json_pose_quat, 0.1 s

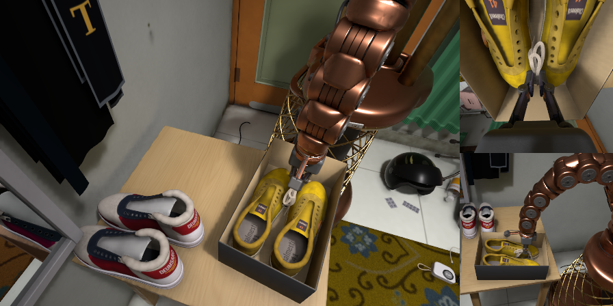R 486 61 111, -1 0 -100, 16 -99 0, 8. Camera 903 124 677, -53 -35 -77, -59 81 3
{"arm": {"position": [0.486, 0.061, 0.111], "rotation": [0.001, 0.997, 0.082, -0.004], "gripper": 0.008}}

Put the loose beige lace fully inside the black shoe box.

{"arm": {"position": [0.486, 0.061, 0.093], "rotation": [0.001, 0.997, 0.082, 0.000], "gripper": 0.005}}
